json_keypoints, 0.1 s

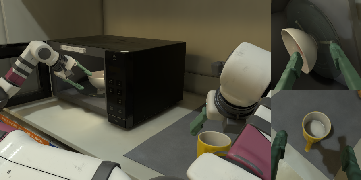R 474 -421 156, 55 32 -77, 50 -87 0, 100. L 619 221 122, 76 -12 -64, -64 10 -77, 52. Camera -7 -581 400, 73 61 -31, 64 -77 0
{"right": {"points": [407.9, -459.0, 248.4, 443.9, -368.8, 155.9, 503.6, -472.9, 155.4]}, "left": {"points": [527.9, 236.2, 199.6, 595.5, 225.0, 94.6, 641.5, 217.6, 150.0]}}

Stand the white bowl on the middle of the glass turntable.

{"right": {"points": [408.2, -459.4, 248.4, 444.4, -369.2, 155.9, 503.9, -473.3, 155.5]}, "left": {"points": [497.0, 215.1, 204.6, 560.3, 199.7, 97.5, 607.2, 188.2, 151.4]}}
